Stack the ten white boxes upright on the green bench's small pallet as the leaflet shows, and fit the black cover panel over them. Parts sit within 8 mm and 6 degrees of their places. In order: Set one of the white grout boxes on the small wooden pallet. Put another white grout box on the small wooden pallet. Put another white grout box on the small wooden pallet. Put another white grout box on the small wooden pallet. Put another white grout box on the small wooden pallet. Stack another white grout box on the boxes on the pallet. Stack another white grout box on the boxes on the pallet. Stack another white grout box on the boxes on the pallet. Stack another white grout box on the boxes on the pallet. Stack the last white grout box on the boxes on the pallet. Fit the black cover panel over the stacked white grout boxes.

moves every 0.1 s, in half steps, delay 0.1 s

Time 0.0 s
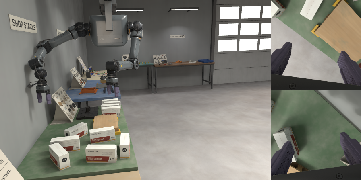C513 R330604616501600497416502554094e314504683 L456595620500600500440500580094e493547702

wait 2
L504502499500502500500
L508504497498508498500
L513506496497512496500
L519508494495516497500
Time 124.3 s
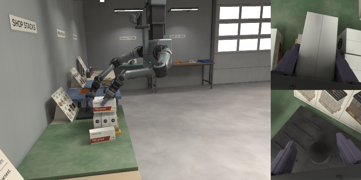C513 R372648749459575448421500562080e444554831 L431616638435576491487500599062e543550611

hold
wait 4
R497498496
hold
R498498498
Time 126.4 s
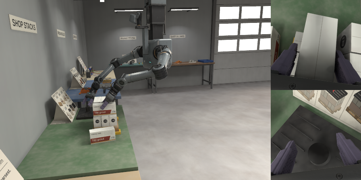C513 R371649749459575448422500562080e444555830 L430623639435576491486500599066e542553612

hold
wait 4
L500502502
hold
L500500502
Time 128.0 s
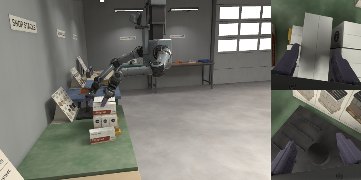C513 R372649749459575448422500562080e444555830 L433616640449586509494487599065e539549611

L515496503533516490500
L512502500533514490500
L508508499533514492500
L504510499533514494500
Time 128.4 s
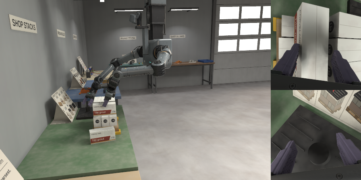C513 R372649749459575448422500562080e444555830 L437616640458584536504462593065e539547611

L503510506534514496500
L502508510530512499500
L500508522518508499500
L496504533
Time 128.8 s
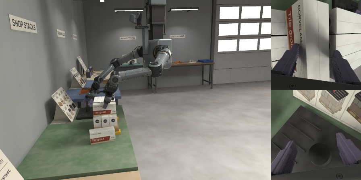C513 R371649748459575448421500562080e444555830 L437617640464574557510442581066e534549613

L496502533
L496500525
hold
hold
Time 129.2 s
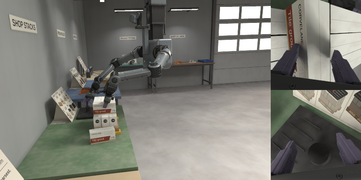C513 R372649748459575448422500562080e444555830 L437618645465573558511441580066e533550614

hold
L497494496
L496486489
L497478484
L499472486498498502500
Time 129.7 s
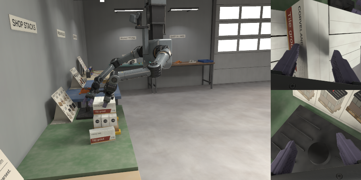C513 R371649749459575448422500562080e444555830 L436616644465573559511441580065e533550614

L498480476493492505500
L493490461485486507515
L490500447479480508500
L488506437477478510500
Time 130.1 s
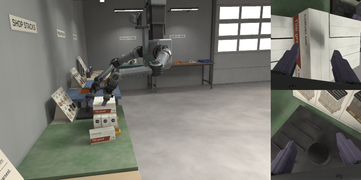C513 R372649749459575448421500562080e444555830 L435612638460575552508446584065e536547612

L492512434476478511500
L492512432474478511500
L490514433473478509500
L489516431473478509500
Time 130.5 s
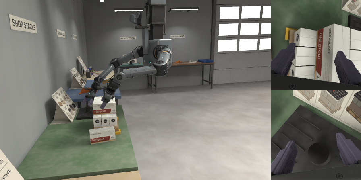C513 R372649749459575448421500562080e444555830 L433614624447579529497463593080e543547610

L492522432473480509500
L494530432473480507500
L493544430473480507500
L492560434474482505500
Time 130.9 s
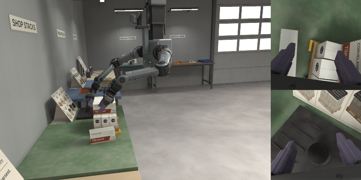C513 R372649749459575448422500562080e444555830 L431619608439579504483483597080e546548610

L495572448478486504500
L496578466484490503500e482526513
L500572480490494502500e484526513
L498556490
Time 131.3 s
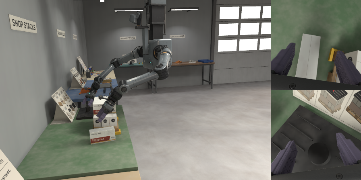C513 R371649749459575448422500562080e444555830 L430634597438577484473498596080e544554612

L501542496498498500500
L500526498
L500512500498500500500
hold
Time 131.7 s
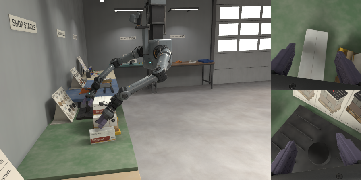C513 R372649749459575448422500562080e444555830 L430644595437576482471499596080e542559614

L500500500
hold
L498504500
L498518500
L500536502
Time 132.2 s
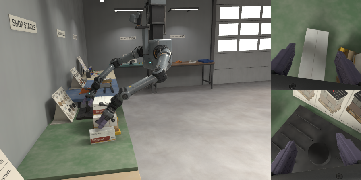C513 R371649749459575448422500562080e444555830 L430644595437576481472500596080e542559615

L502550502
L500556502
L500546500
L500530498500500500469
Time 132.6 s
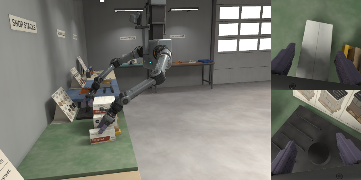C513 R372649749459575448422500562080e444555830 L430655595437576482472500596080e538564618

L502518498
L500510498
L500506500
hold
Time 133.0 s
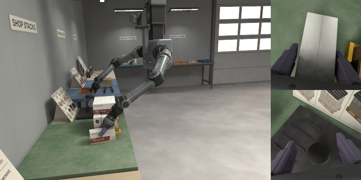C513 R372649749459575448422500562080e444555830 L430659595437576482472500596064e536566620

hold
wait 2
L500488502
L500470502
L498442498
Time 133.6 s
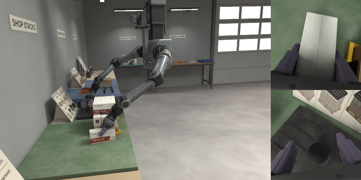C513 R371649749459575448422500562080e444555830 L430659595438576482472500596062e537566620

L493416493
R497498494 L496396499
L497388507
L496390511500502502500
